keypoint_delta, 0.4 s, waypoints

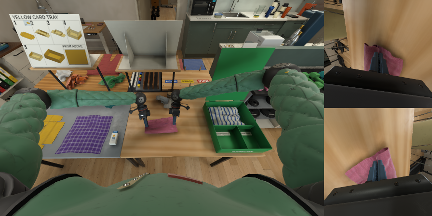R 93 719 411, -6 85 -53, 0 -53 -85, 3. L -114 719 390, 18 83 -53, 1 53 85, 2. Base. Head 0 52. Camera 763, 0 79 61, 100 0 0

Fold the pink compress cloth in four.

R498503531500498494500491488 L500500529498499495499493488 B500500500 E500499
